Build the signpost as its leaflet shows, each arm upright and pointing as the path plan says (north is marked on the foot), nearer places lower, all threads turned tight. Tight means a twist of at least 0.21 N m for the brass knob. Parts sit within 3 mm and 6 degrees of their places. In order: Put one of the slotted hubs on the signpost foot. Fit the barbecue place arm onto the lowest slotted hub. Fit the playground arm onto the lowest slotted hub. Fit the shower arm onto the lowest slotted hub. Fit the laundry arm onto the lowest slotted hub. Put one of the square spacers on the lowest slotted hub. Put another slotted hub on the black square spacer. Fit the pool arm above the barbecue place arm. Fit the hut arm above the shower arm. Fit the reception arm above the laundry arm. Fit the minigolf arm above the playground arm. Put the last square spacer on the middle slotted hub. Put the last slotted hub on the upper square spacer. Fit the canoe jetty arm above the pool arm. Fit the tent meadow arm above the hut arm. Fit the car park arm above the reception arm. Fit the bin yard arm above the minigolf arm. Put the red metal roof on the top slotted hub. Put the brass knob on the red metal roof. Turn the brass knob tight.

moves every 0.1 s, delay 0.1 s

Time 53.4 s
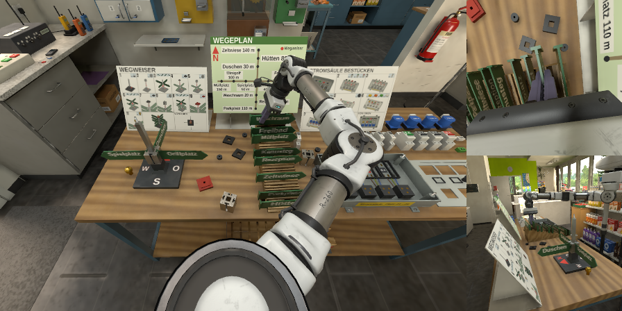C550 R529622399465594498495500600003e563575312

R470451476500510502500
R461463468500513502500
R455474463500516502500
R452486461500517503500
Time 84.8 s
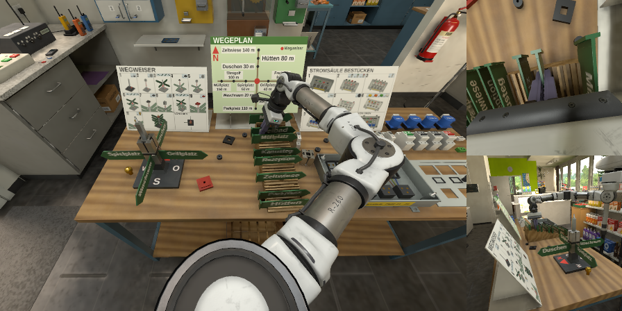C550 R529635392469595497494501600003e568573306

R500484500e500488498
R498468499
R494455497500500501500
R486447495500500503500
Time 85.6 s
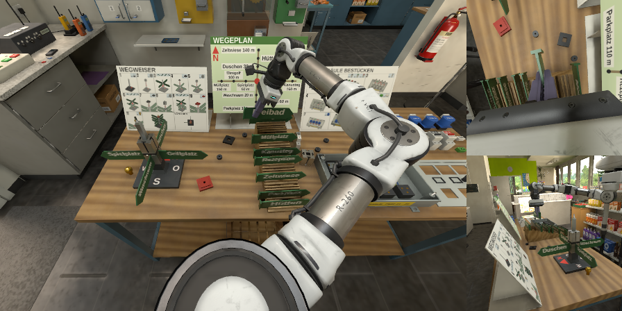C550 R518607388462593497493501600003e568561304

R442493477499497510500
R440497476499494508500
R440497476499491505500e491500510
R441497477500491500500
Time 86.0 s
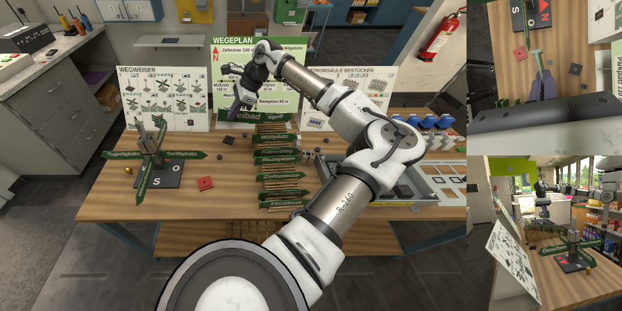C550 R497604379453588494488500599003e568562305

R442497478501493496500
R442498480501500493500
R443499482502507491500
R443502484502512490500
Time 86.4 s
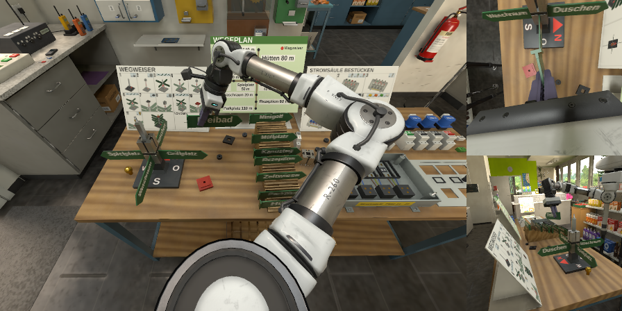C550 R472603370457590490480501598003e560557312

R443505486502513491500
R446508490501511494500e463491522
R453511494501508496500e465502522
R466511497
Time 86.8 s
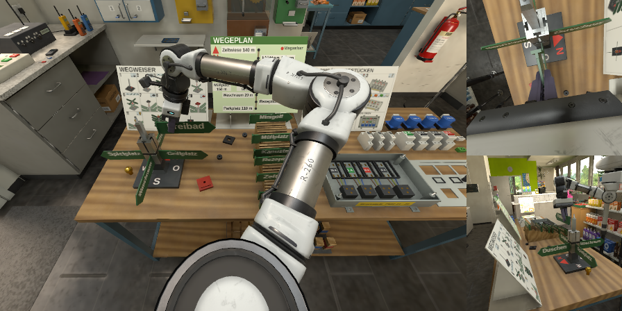C550 R447606364469595499498501600003e545548320

R478508499
R490504500500500500500
hold
hold
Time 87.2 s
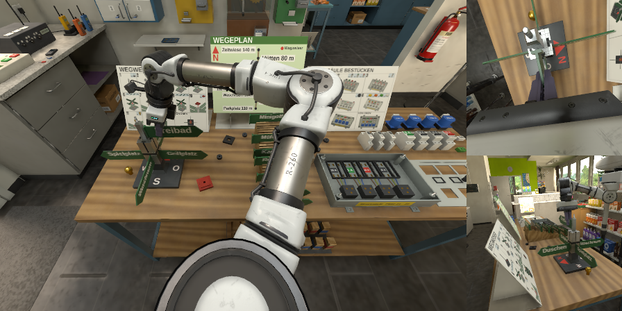C550 R438609364471596499500501600003e537549325

hold
R501500500
R502500501
R502501501
hold
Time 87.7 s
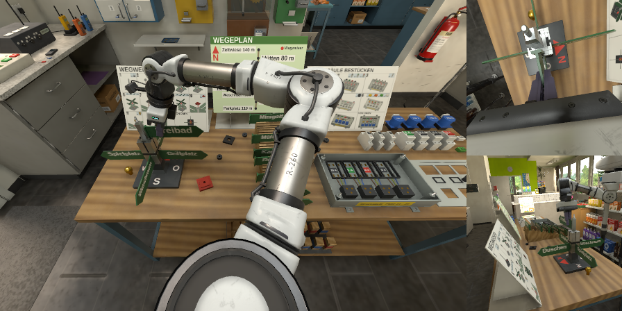C550 R439609364470596499500501600003e537549325

R500503500
R500504500
R500504500
R500504500
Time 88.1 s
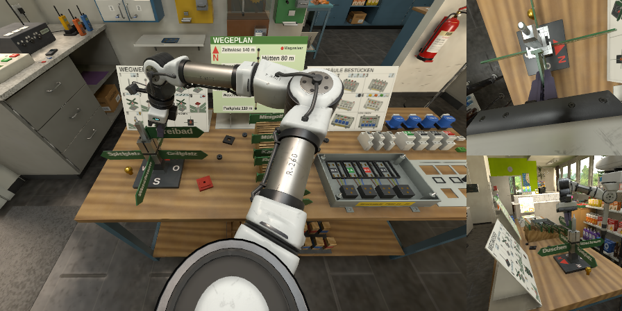C550 R439610364470596499500501600003e537550325

R500503500
hold
hold
R500506500
R500513499
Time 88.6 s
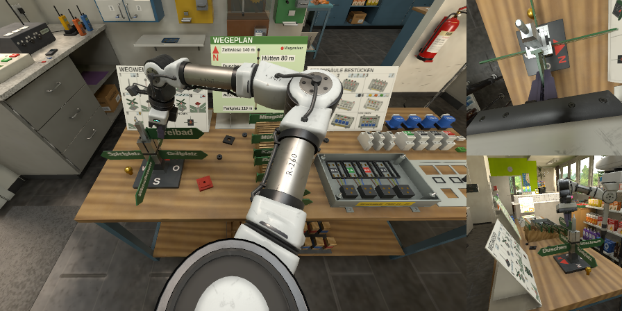C550 R439611364470596499500501600003e537550325

R500518499
R500518500
R500517500
R500515500
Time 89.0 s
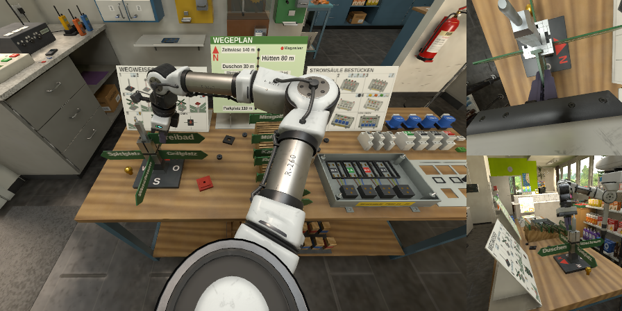C550 R439616364470596499500501600003e537553326

R500511500
R500507500500500500512
hold
hold
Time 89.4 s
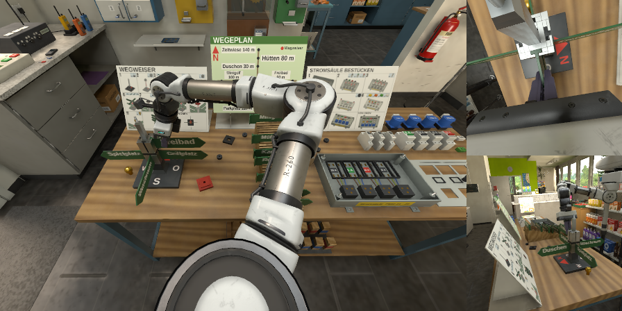C550 R439622364470595499500501600003e537555326

hold
hold
hold
hold
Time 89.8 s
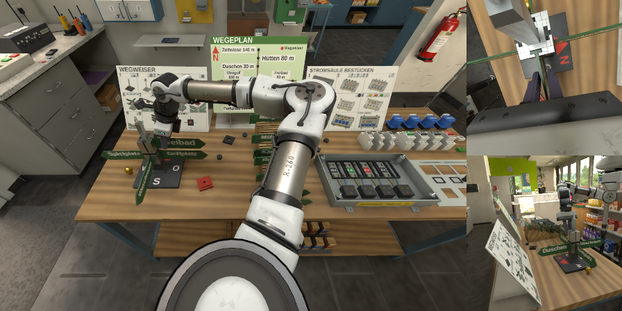C550 R439622364470595499500501600015e537555326

hold
R502493500
R505484500
R509472500
R514465499
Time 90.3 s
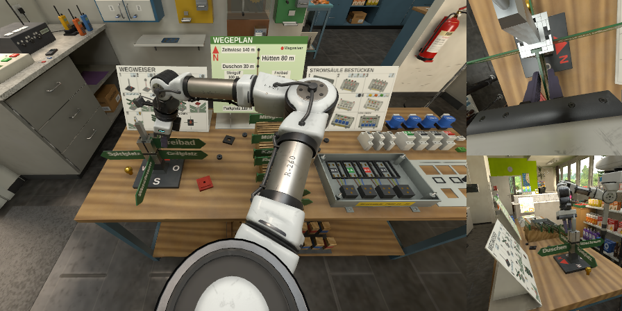C550 R440619364470596499500501600015e538554326

R525471493500499500500
R537484486500498500500
R549495479500497500500
R557502475499496500500
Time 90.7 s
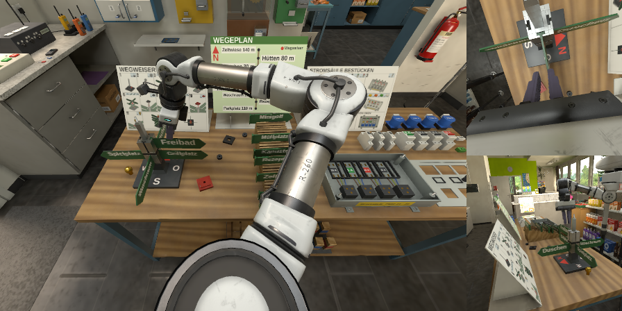C550 R450608361470595499498500600015e547549319

R560510472499496500500
R559515471499496499500
R558520471499495499500
R557522471499495499500
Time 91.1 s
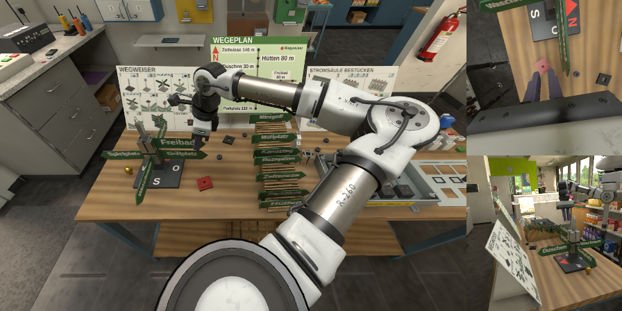C550 R473611350470595498493500600015e567552303

R557524471500496499500
R557525471500496499500
R557525472
R557525472
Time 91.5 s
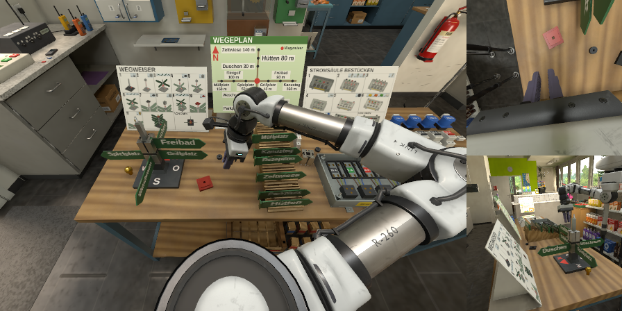C550 R497620338471596497487499599015e582559281

R557527473499502499500e516512440
R555527474499504499500
R551528477499505500500
R544527479499505500500
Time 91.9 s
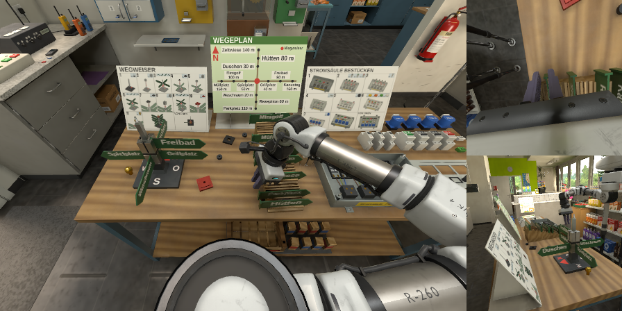C550 R517630328471596497488500599015e589566255

R531523486500504499500
R517517493
R506510498
hold
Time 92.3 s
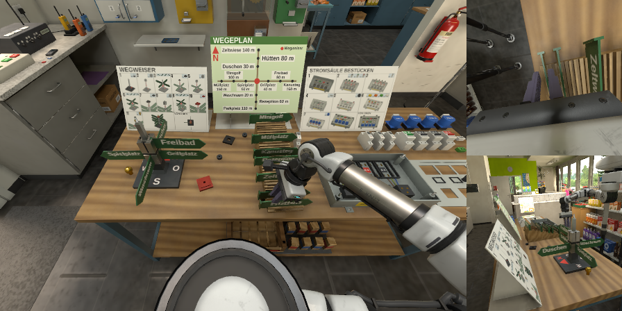C550 R533641320471596499494500600015e590571241

hold
hold
R498504500500500501500
R497509501499500502500
R498516501
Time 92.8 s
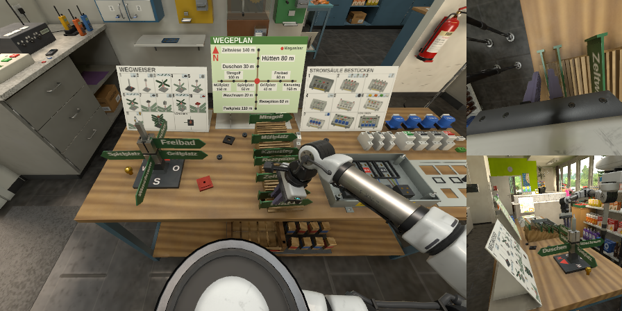C550 R533642320471596499494500600015e590572241

R499521500
R500523499
R500520500500500500485
R500513500
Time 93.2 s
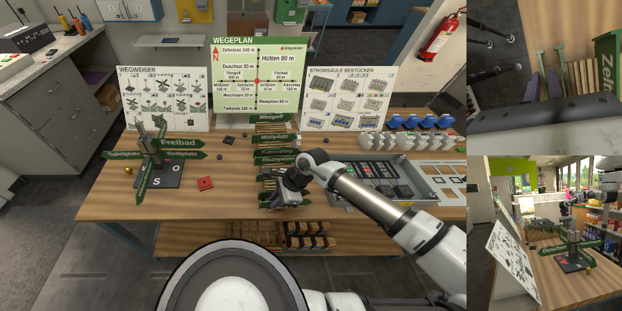C550 R533650320469595498494501600015e590576242

R500506500
hold
hold
R500500500
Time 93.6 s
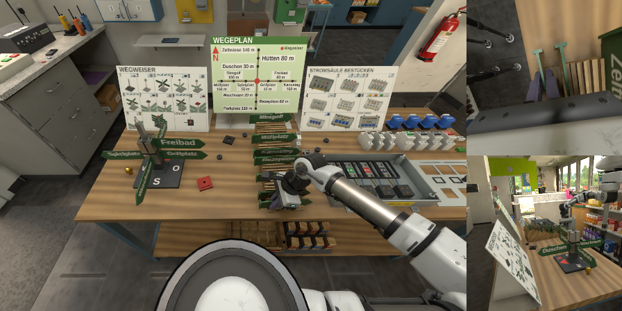C550 R533654320469595498494500600004e590578243

hold
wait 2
R500493500
R499483498
R496468491500497501500
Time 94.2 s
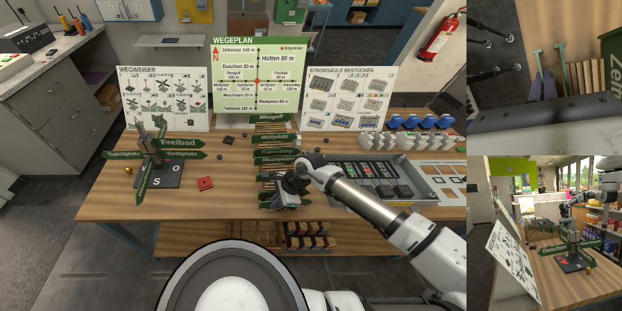C550 R533653320469595498494501600003e590577243

R492457482500494503500
R488450474500491504500
R484448470499489504500
R479452477498487504500
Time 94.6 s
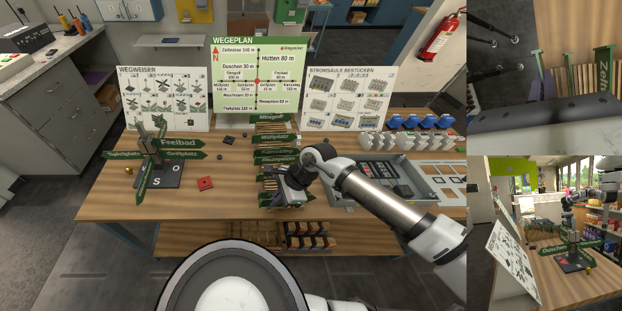C550 R530637314467594496487500599003e589569236

R473457489498485503500
R465463506499482502500
R459467520499479501500
R455473531500479501500
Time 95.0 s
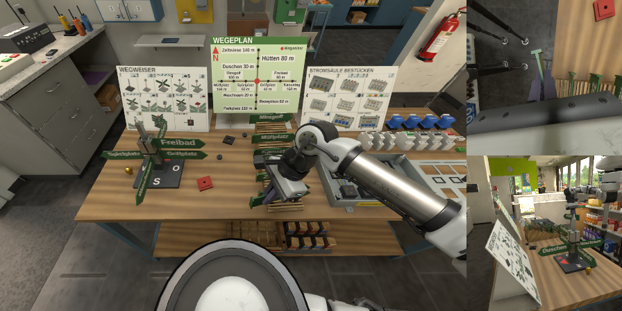C550 R520618309466593488466500594003e589562241

R454479536500480500500
R455483539501481500500
R456485541501482499500
R457487543502482499500
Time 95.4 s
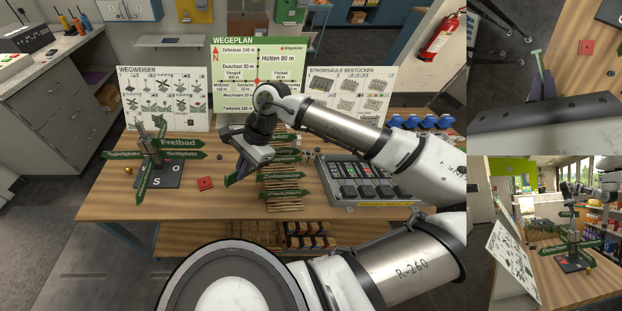C550 R504609321470593478443501582003e584557274

R457489544502482499500
R457490543502482499500e455493560
R456491543502483499500e452494554
R455493542502483500500e448498550
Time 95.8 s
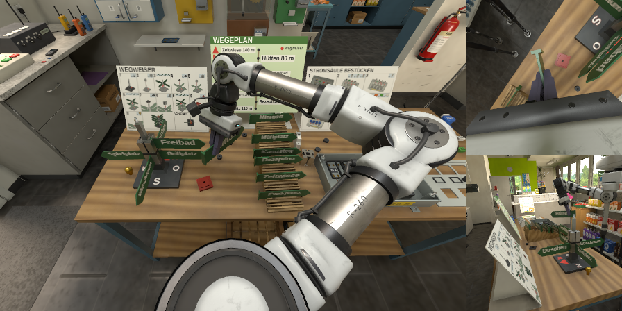C550 R484604341479594472421501561003e567554303

R454494542502483500500e444501546
R453496541502483499500e441501540
R452498540502483499500e438503535
R451501538503484500500e436504530
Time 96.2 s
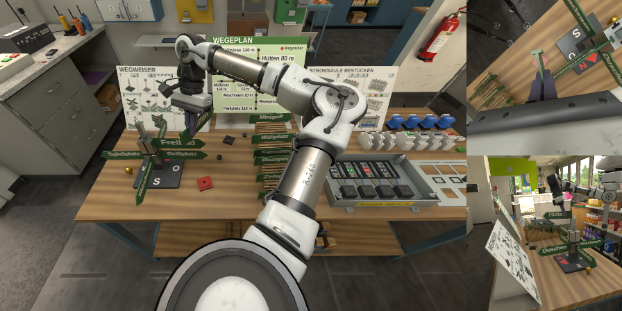C550 R464601358487594469408500540003e544554323

R450503537503484500500
R448506535502485500500
R448509531502485500500
R452512524502486500500
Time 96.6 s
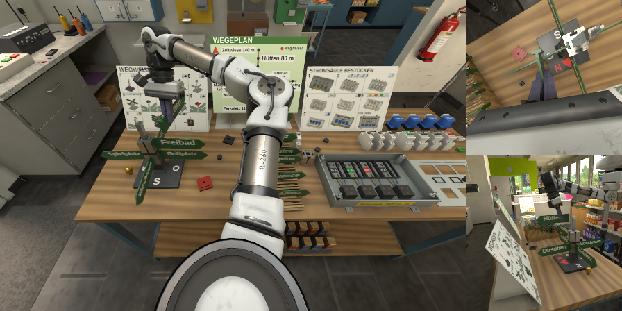C550 R443602374494595469402500518003e515556334

R459513516502488500500
R472512505502493500500
R486510497502496500500
R496506497
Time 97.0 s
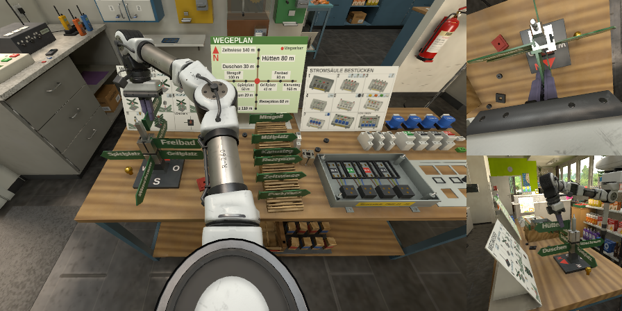C550 R426607380500595470400500501003e491560335

R500503499
hold
hold
R500500500
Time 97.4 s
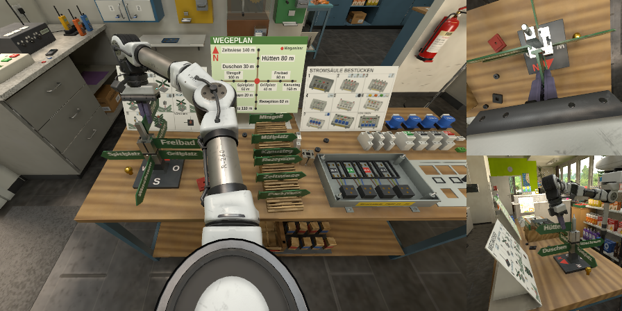C550 R425609379500596471400500499003e491561336

R499500500499500499500
R499502500
R499504500
R501504500
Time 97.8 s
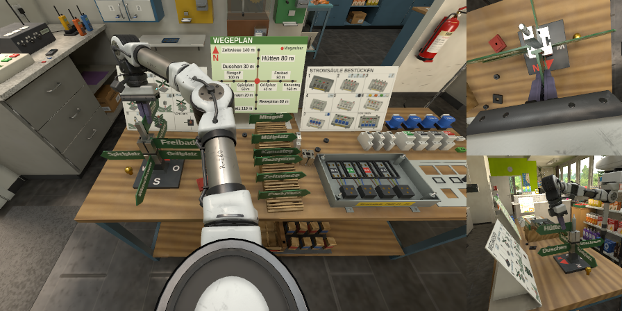C550 R424609379501595470400501499003e490561336

R501504500
hold
hold
hold
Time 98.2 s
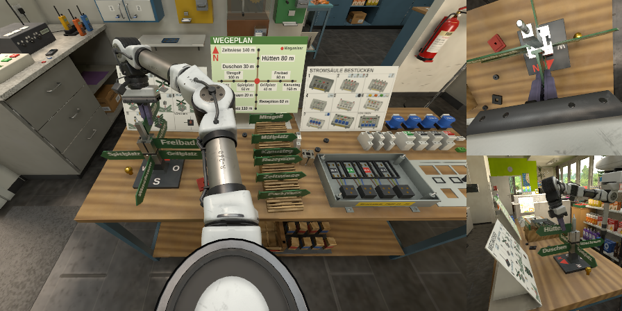C550 R425611379501595470400501499003e490562336

R500506500
R500513500
R500518500
R500519500
R500518500
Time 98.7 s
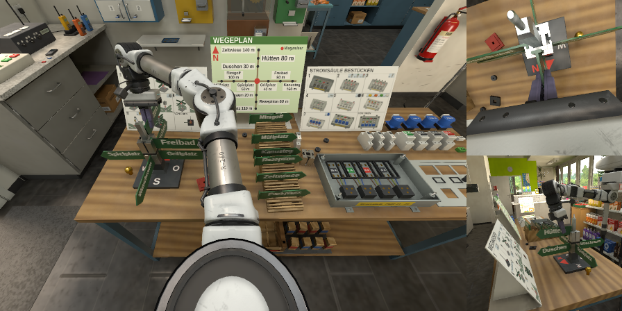C550 R424614379501595470400501499003e491564336

R501515500
R501510500
R500507501500500500512
R500503501
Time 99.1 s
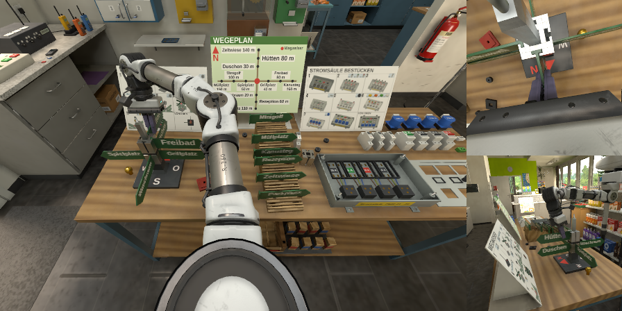C550 R425622379501595470400500499003e492567337

hold
hold
hold
hold
R500493502
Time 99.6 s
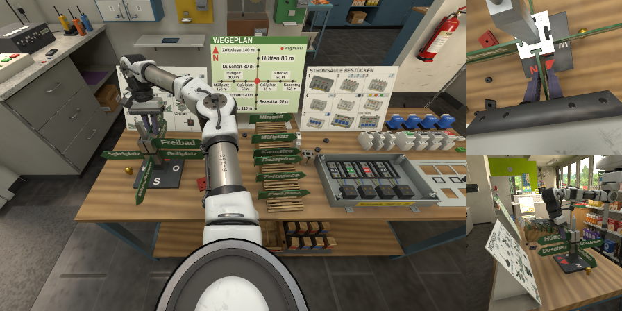C550 R425622379501595470400501499015e492567337

R500485504
R499473507
R501467509500501501500
R511471506500505501500
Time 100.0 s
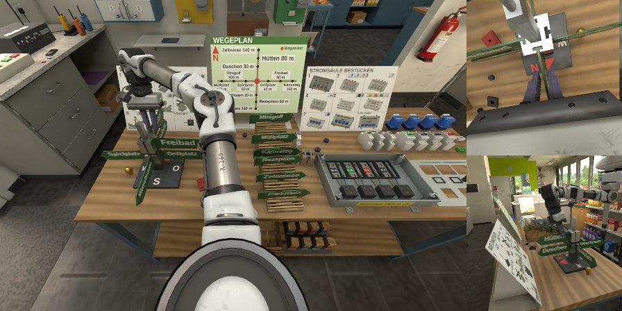C550 R425617381501595470400501499015e489565336

R524481501500510500500
R538487497501516499500
R547489495502521500500e564486497
R553492493501524500500
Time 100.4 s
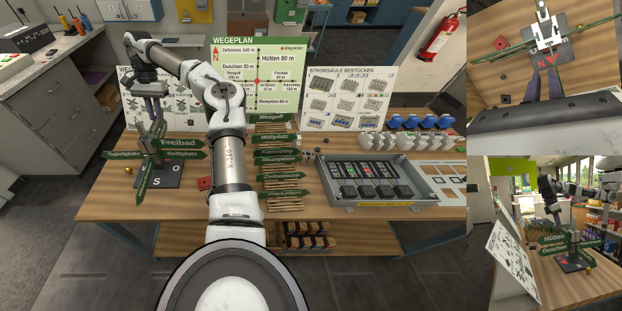C550 R433607382497596471401500513015e499560336

R555495492501524500500
R555499491500523500500
R555502490500523500500
R556506490500523500500
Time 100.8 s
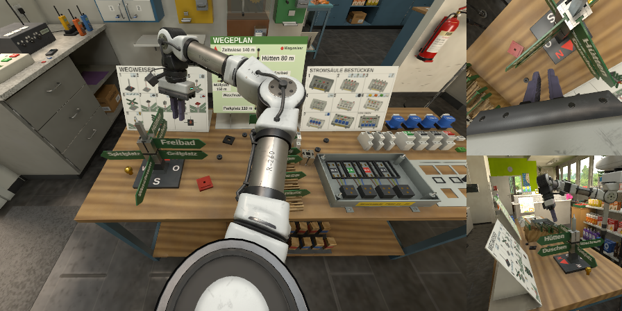C550 R453605379489596476409500542015e528556330

R556509490500522500500
R555512489499522500500
R555513489499521500500
R555515489499521500500e543500464
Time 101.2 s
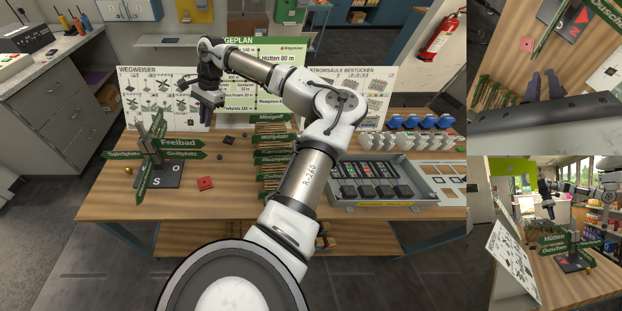C550 R478608374480596481430500572015e551556319

R555516488500521500500
R554517487500521500500
R554518487499521500500
R553521487499521501500
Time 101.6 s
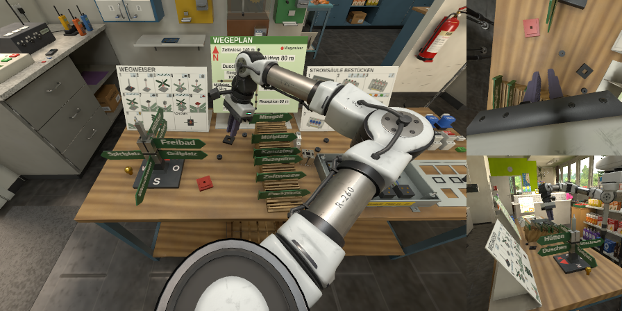C550 R501614369475596488455500589015e568556303

R552523486500520501500
R548523486500518500500
R542521488500516500500
R528519492500511500500
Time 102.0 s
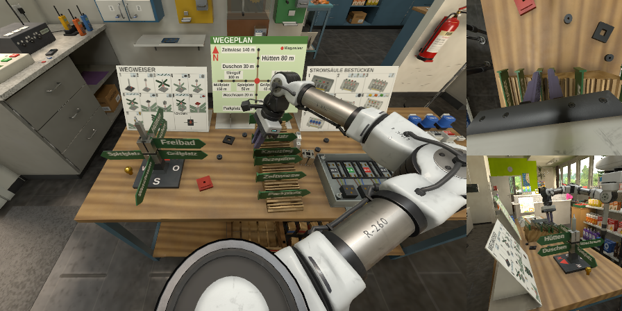C550 R520622363472596495480500598015e580560286

R517514495500506500500
R507507498
R502503499500501500500
hold
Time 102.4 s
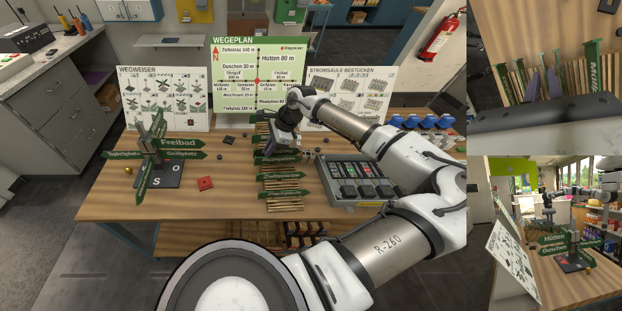C550 R531629360471596498494500600015e583563279

R500500500
hold
R501504500499500501500
R501509499499500502500
R501518499
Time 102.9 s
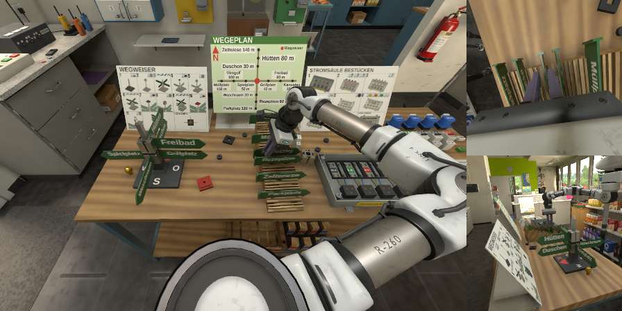C550 R531630360471596498494500600015e583563279

R501525500
R500527501
R500524500500500500485
R501515500
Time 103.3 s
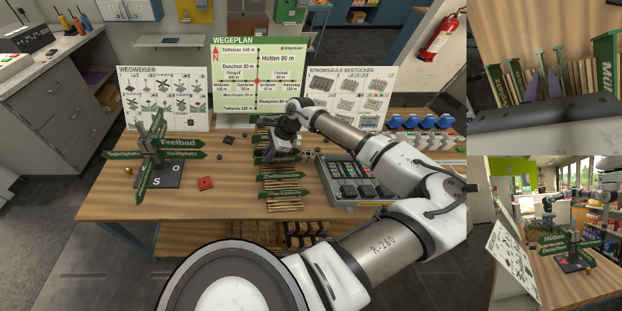C550 R531637360469595498494501600015e584569280

R500507500
R500502500
hold
hold
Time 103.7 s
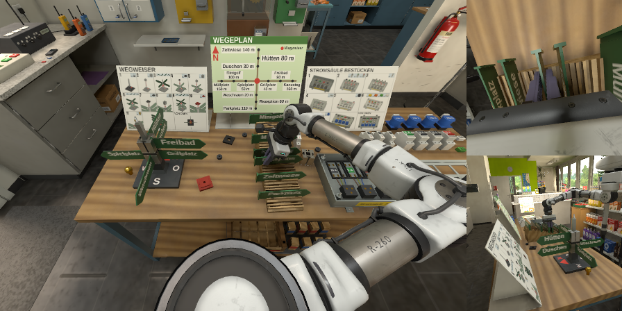C550 R531643360469595498494500600004e584571280

hold
hold
R500492500
R498483498
R488475489500502500500
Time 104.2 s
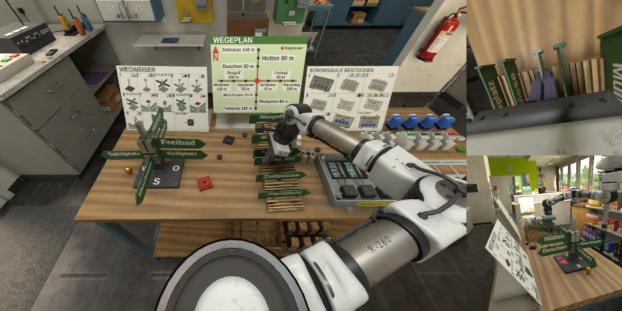C550 R531642360469595498494500600003e584570280

R476471478500504500500
R465470468500506500500
R457471463500507501500e501473483
R451473463500510501500
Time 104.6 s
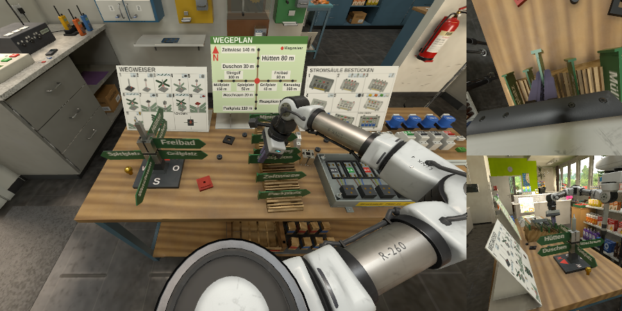C550 R522631352470595500500500600003e585563275

R448475466500513501500
R445479474500517501500
R443482482500521501500e488482519
R442486491500524500500e485492534
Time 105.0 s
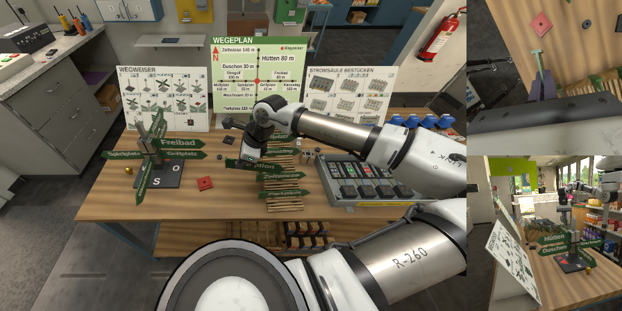C550 R501620338470595506518500598003e582550273

R442489497500527500500e478494545
R443491502500528500500e472498553
R444491505500529500500e465503558
R445491507500530500500e458505559
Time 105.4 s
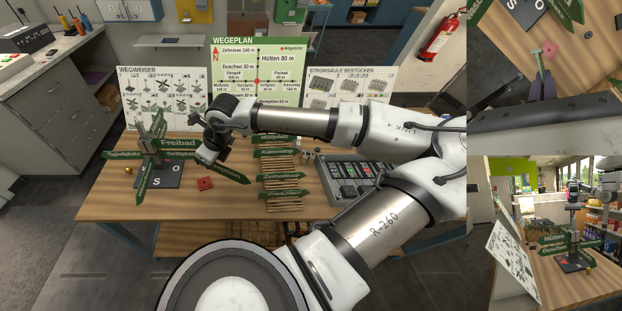C550 R481616336474596514548500588003e574547290

R445491508500530500500e449498556
R445491508501530500500e443497552
R446490509501529501500e439496545
R447490510501529501500e437502540
